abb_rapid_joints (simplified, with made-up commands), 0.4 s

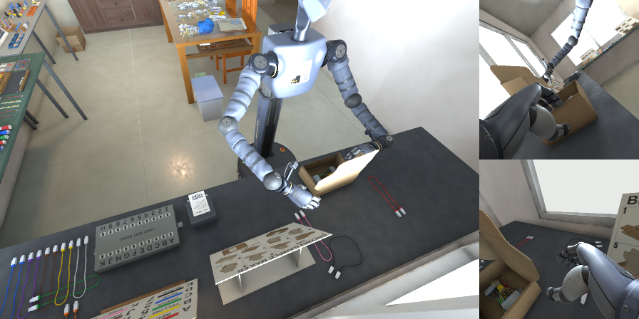R joints 57 47 -66 67 124 -44 -10, 634 -206 154, -16 72 -68, 97 25 4, 59, tips 15 10 124, 21 84 125, 4 84 125, -13 85 122, -27 86 109. L joints 26 28 -19 63 113 -86 -97, 507 158 70, 2 -68 -73, 1 73 -68, 39, tips 15 -20 125, 21 -73 125, 4 -75 126, -12 -75 122, -28 -77 109. Torso joints 729. Base. Camera 929 -693 1012, -55 25 -80, 39 92 2
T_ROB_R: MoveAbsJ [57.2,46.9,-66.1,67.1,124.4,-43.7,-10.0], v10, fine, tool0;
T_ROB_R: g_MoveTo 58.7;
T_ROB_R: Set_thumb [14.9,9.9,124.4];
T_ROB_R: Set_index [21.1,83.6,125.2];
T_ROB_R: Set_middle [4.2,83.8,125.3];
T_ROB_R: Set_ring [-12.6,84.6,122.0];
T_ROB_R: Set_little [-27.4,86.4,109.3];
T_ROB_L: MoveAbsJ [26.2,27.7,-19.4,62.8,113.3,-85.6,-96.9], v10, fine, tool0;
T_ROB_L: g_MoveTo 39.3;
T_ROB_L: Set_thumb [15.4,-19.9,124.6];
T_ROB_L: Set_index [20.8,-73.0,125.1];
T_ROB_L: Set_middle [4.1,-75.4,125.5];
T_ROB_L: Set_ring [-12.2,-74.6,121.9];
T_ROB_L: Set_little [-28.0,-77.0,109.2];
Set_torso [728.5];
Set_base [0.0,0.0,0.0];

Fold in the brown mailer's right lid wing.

T_ROB_R: MoveAbsJ [61.9,40.2,-69.7,57.9,124.1,-42.9,-4.6], v150, fine, tool0;
T_ROB_R: g_MoveTo 58.6;
T_ROB_R: Set_thumb [15.0,10.2,124.3];
T_ROB_R: Set_index [21.0,83.7,125.1];
T_ROB_R: Set_middle [4.2,83.2,125.2];
T_ROB_R: Set_ring [-12.6,84.3,122.0];
T_ROB_L: MoveAbsJ [26.7,27.2,-20.9,60.9,110.7,-84.4,-96.7], v40, fine, tool0;
T_ROB_L: g_MoveTo 24.5;
T_ROB_L: Set_thumb [15.5,-19.9,124.6];
T_ROB_L: Set_index [20.7,-62.5,123.5];
T_ROB_L: Set_middle [4.1,-51.9,119.5];
T_ROB_L: Set_little [-27.9,-77.1,109.2];
Set_torso [727.2];
Set_base [-0.1,0.0,0.0];
